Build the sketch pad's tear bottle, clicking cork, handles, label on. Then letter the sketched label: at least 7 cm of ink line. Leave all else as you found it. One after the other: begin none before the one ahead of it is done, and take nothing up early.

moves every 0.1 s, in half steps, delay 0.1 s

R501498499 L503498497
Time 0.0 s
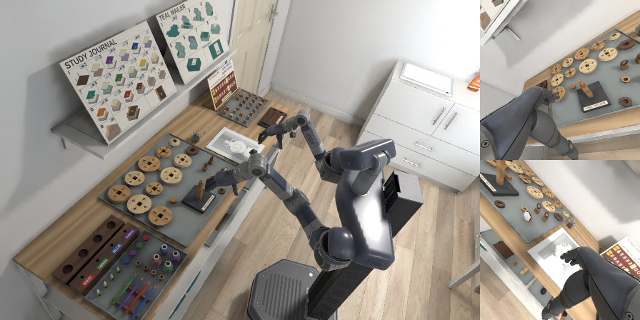C545 R587798582500600500402500522096t515488623i521606624m504606625r487607622l472604602e660802559 L523773477500600500598500479096t515512623i521394624m504394625r487393622l472396602e602775471

L501500499
L503502500501500499500
L503504503505502494500
L503508505510504492500
L503512508512504489500e491500498
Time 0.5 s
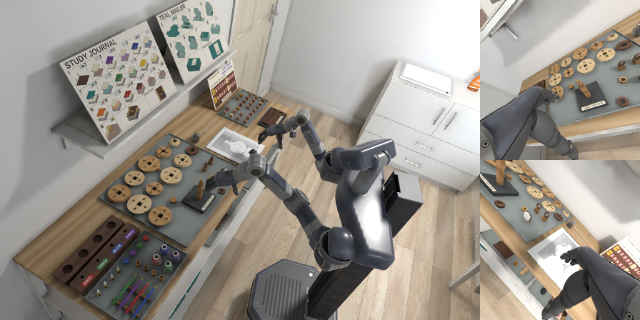C545 R587798582500600500402500522096t515488623i521606624m504606625r487607622l472604602e660802559 L523773478503600502597498478096t515512623i521394624m504394625r487393622l472396602e602774471

L505514512515504486500e487498496
L505514515519506482500e486494498
L508514518523508480500e481492497
L510510519527508479500e484494497
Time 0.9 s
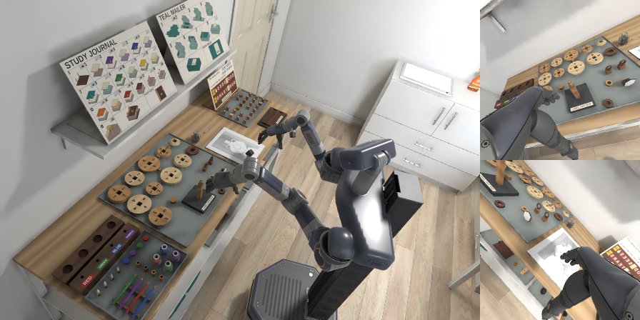C545 R587798582500600500402500522096t515488623i521606624m504606625r487607622l472604602e660802559 L525777482515598514596489473096t515512623i521394624m504394625r487393622l472396602e600773471

L510506519529508477500e480492495
L511502518531510477500e478494494
L506496514536510478500e473494492
L497486506537508482500e470496489
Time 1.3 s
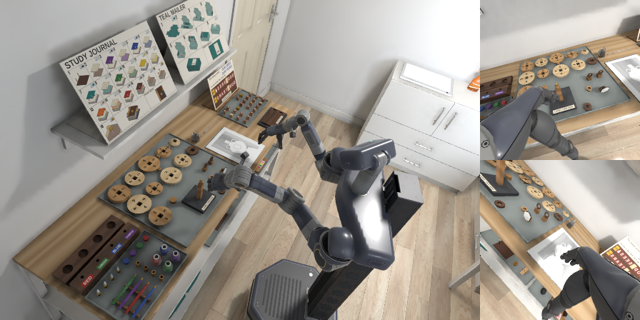C545 R587798582500600500402500522096t515488623i521606624m504606625r487607622l472604602e660802559 L527778488533588534591481462096t515512623i521394624m504394625r487393622l472396602e596772470

L487476491538504488500e459500482
L473468473537500495500e452506476
L459462453534496504500e444516466
L450456436532492512500e438526455
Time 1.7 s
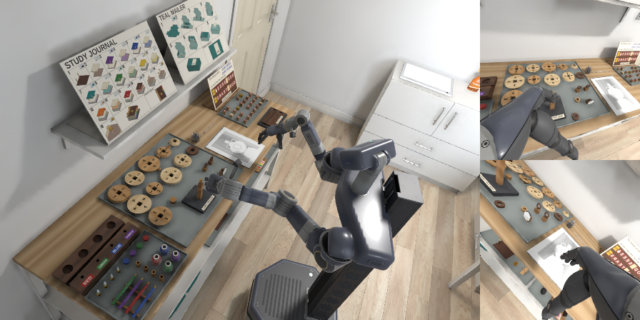C545 R587798582500600500402500522096t515488623i521606624m504606625r487607622l472604602e660802559 L523772486540573555588486455096t515512623i521394624m504394625r487393622l472396602e587772466

L448452421529488521500e438530447
L454450410527488524500e440532441
L465446407525492526500e441532434
L475442408524494530500e444534425
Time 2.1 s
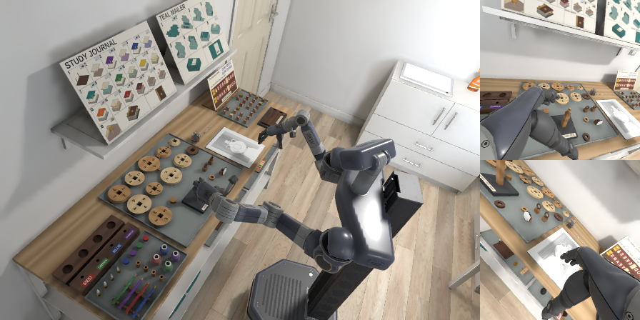C545 R587798582500600500402500522096t515488623i521606624m504606625r487607622l472604602e660802559 L511761469524565572592509462096t515512623i521394624m504394625r487393622l472396602e574778455

L485436412517496534500e447532418
L496430429508500536500e450526412
L505434456498504533500e455520409
L510450480492508527500e464516411
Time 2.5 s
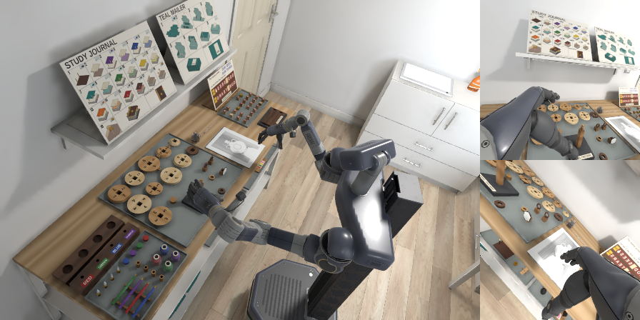C545 R587798582500600500402500522096t515488623i521606624m504606625r487607622l472604602e660802559 L508747452506562578587535465096t515512623i521394624m504394625r487393622l472396602e562785437

L515466492488510522500e471512412
L517482496485512516500e477510412
L520496499484514509500e482508412
L523510499485514505500e489508410
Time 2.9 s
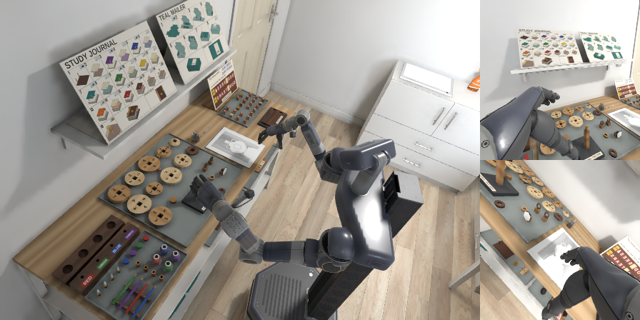C545 R587798582500600500402500522096t515488623i521606624m504606625r487607622l472604602e660802559 L510741451502571571577543454096t515512623i521394624m504394625r487393622l472396602e555787418

L522520493486512501500e495508407
L520516483486508501500e499498400
L515504468485502505500e501486394
L516492455486494512500e507476391
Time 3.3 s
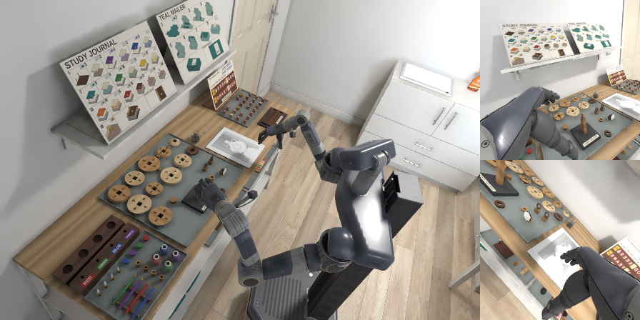C545 R587798582500600500402500522096t515488623i521606624m504606625r487607622l472604602e660802559 L515745448506579561573538443096t515512623i521394624m504394625r487393622l472396602e553788397

L516492450485490514500e515472390
L516498452485490511500e524470395
L516508455485490508500e531470402
L517518457486490504500e540468404
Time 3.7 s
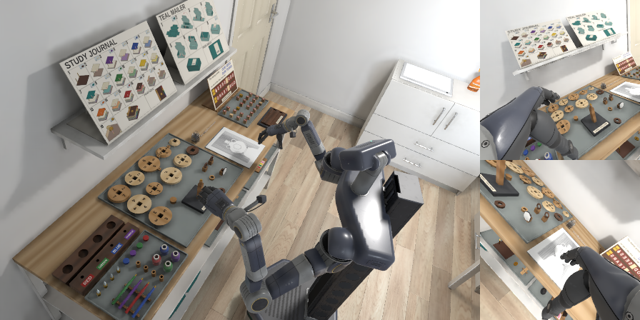C545 R587798582500600500402500522096t515488623i521606624m504606625r487607622l472604602e660802559 L517744438495586552574538444096t515512623i521394624m504394625r487393622l472396602e556782373

L517526457484492499500e545470411
L517534457486492495500e550470421
L519540458488490492500e555472426
L520542459490490491500e557472436
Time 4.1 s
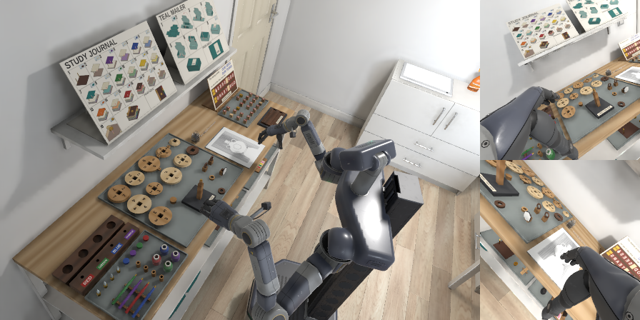C545 R587798582500600500402500522096t515488623i521606624m504606625r487607622l472604602e660802559 L520751428493591541578531445096t515512623i521394624m504394625r487393622l472396602e566776353

L520544459489490488500e556472443
L521546462491490486500e557472449
L522546463494490486500e560476454
R501498499 L522542463495490485500e555476463
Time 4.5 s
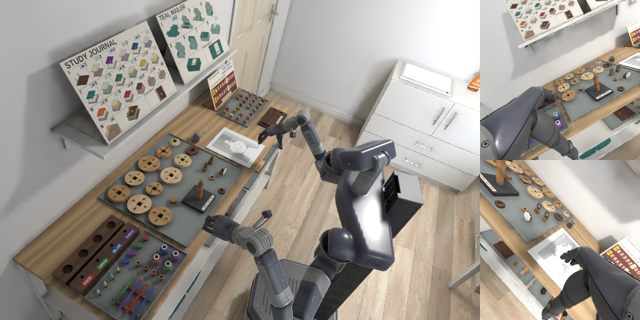C545 R587798582500600500402500522096t515488623i521606624m504606625r487607622l472604602e660802559 L525762420498594534584519450096t515512623i521394624m504394625r487393622l472396602e579770340

L522540466495490485500e548478470
L522538469496492486500e548482473
L521532473498492487500e544482478
L520528475499492489500e540484482
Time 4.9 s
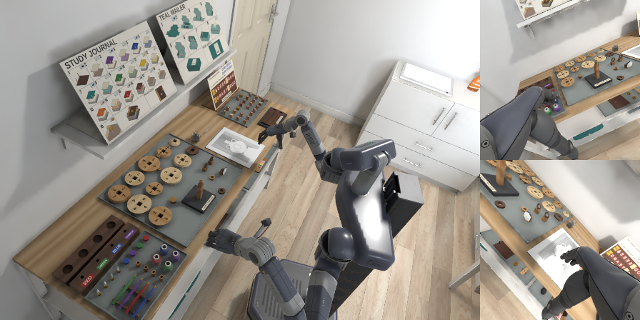C545 R587798582500600500402500522096t515488623i521606624m504606625r487607622l472604602e660802559 L530771412507595531589508456096t515512623i521394624m504394625r487393622l472396602e590765333

L517524478499492489500e535486485
L515520484500494492500e524490492
L514516488500496494500e518492495
L509510490500496494500e517492493
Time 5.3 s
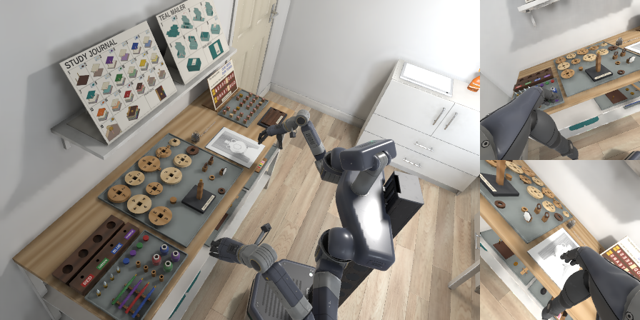C545 R587798582500600500402500522096t515488623i521606624m504606625r487607622l472604602e660802559 L533776408512594531592502460096t515512623i521394624m504394625r487393622l472396602e598762329

L505504494
L504502498
hold
hold
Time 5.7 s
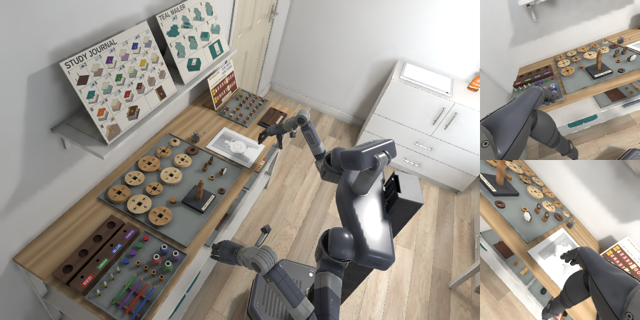C545 R587798582500600500402500522096t515488623i521606624m504606625r487607622l472604602e660802559 L534777407513594531592500462096t515512623i521394624m504394625r487393622l472396602e600761329

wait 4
L504498498
hold
L501498499
hold
R496498499499500501500
R482492500496498502500
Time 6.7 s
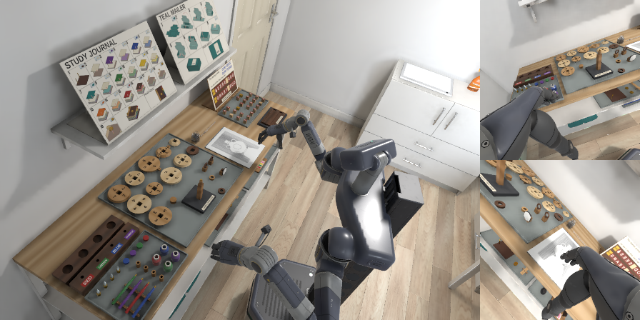C545 R586798582500600500402500522096t515488623i521606624m504606625r487607622l472604602e660802559 L534777407513594532592500462096t515512623i521394624m504394625r487393622l472396602e600761329

R462484501490496502500
R441478500485494502500
R425472500479492503500
R411468501476490503500
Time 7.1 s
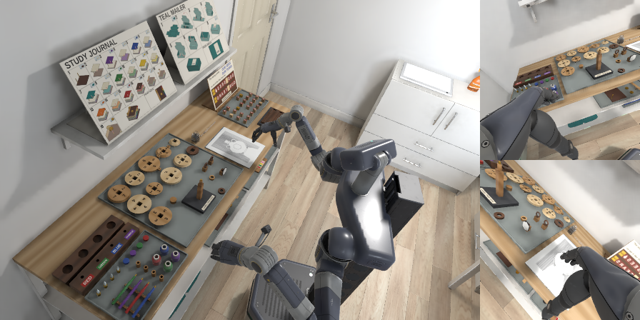C545 R576794582499600490402501518096t515488623i521606624m504606625r487607622l472604602e654798563 L534777407513594531592500462096t515512623i521394624m504394625r487393622l472396602e600761329

R404466500475488504500
R401466500475490507500e425450527
R408466501476492506500
R419470500479492505500
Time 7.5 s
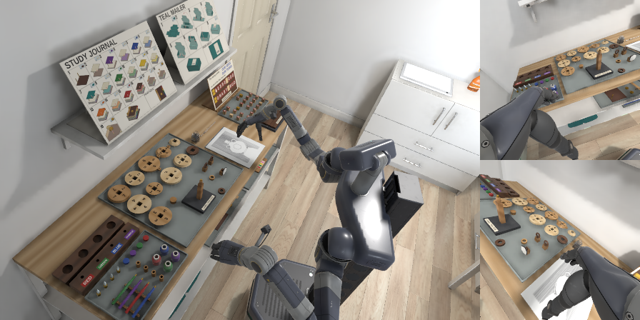C545 R555787582498596471400501510096t515488623i521606624m504606625r487607622l472604602e638788571 L534777407513594531592500462096t515512623i521394624m504394625r487393622l472396602e600761329

R433476499483492504500
R455484500489496503500
R476488500493498502500
R492494500
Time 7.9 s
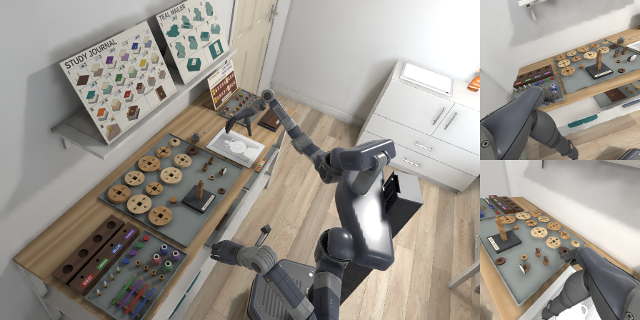C545 R541782581498592460400500505096t515488623i521606624m504606625r487607622l472604602e625780572 L534777407513594531592500462096t515512623i521394624m504394625r487393622l472396602e600761329

hold
hold
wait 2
R504498498
hold
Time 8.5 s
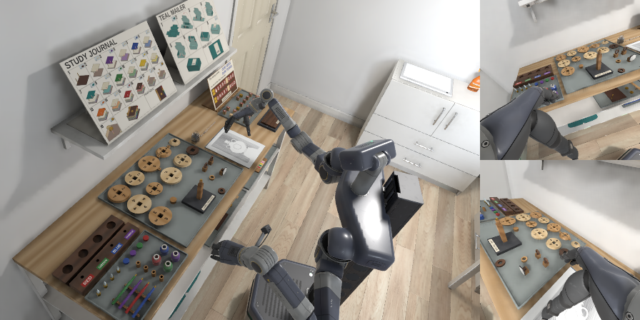C545 R541782581498591459400500504096t515488623i521606624m504606625r487607622l472604602e623779572 L534777407513594531592500462096t515512623i521394624m504394625r487393622l472396602e600762329

hold
hold
B502500500
B509502500
B521504500
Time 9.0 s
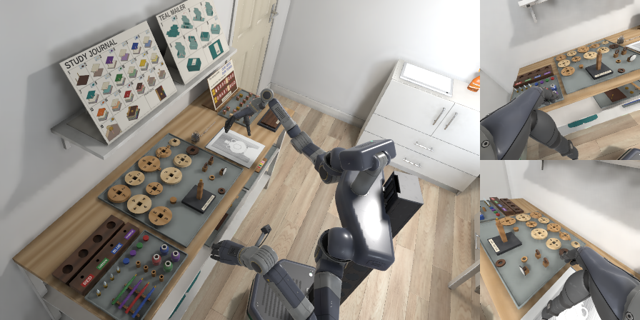C545 R541781581498591459400499505096t515488623i521606624m504606625r487607622l472604602e623779572 L534777407513594532592500462096t515512623i521394624m504394625r487393622l472396602e600762329

B532505500
B541506500
B548508500
B553509500
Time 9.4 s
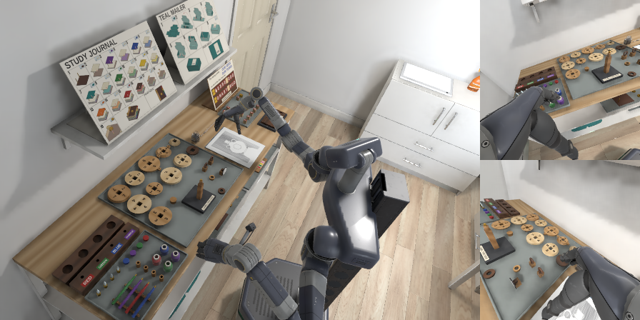C545 R525782582498591459400499505096t515488623i521606624m504606625r487607622l472604602e610779573 L518777408513594531592500462096t515512623i521394624m504394625r487393622l472396602e587762329

B555509501
R504498498 B554509501
B551508500
B546507500
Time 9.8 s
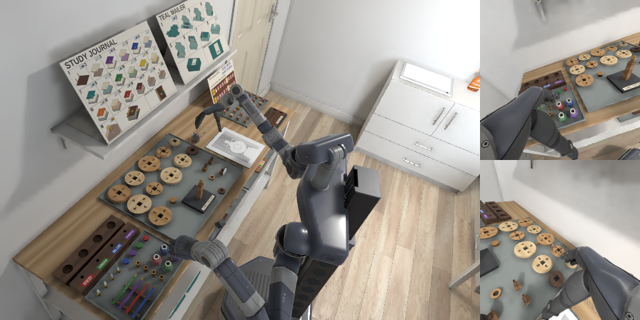C545 R500782583498591459400500504096t515488623i521606624m504606625r487607622l472604602e586779574 L494777409513594532592500462096t515512623i521394624m504394625r487393622l472396602e563761330

B538506500
B529505500
B518503500
B507501500
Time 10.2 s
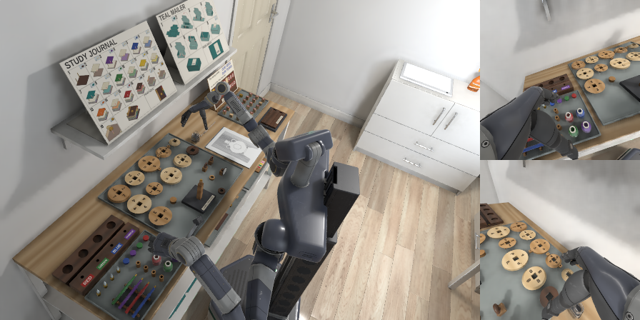C545 R485782584498591459400500504096t515488623i521606624m504606625r487607622l472604602e569779575 L478777410514594532592499462096t515512623i521394624m504394625r487393622l472396602e546762331

hold
hold
hold
hold
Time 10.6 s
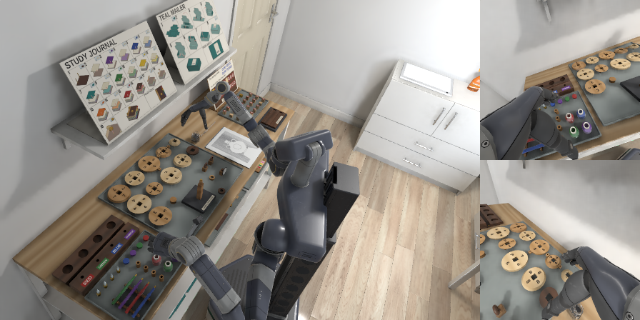C545 R485781584498591459400499504096t515488623i521606624m504606625r487607622l472604602e568779575 L479776410513594532592500462096t515512623i521394624m504394625r487393622l472396602e545762332

hold
hold
hold
hold
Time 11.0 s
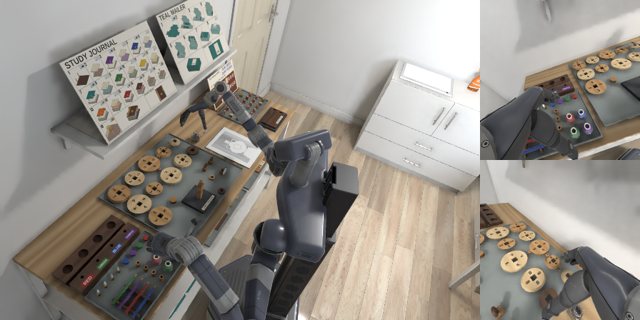C545 R484782584498591459400500504096t515488623i521606624m504606625r487607622l472604602e567779575 L478777410513594532592500462096t515512623i521394624m504394625r487393622l472396602e544762332

hold
R501518499
R503542497
R504568498
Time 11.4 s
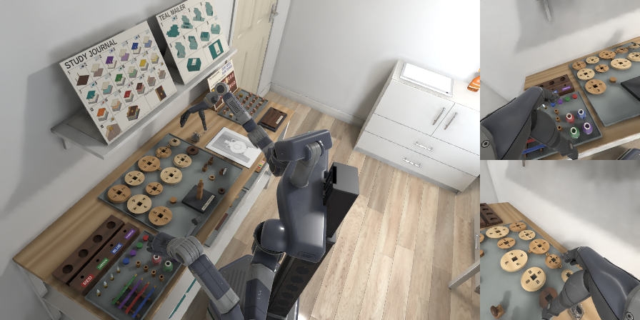C545 R484784584498591459400500504096t515488623i521606624m504606625r487607622l472604602e567780575 L478777410513594532592500462096t515512623i521394624m504394625r487393622l472396602e544761332

R506588500
R506598500
R505594497e520548478
R505572497
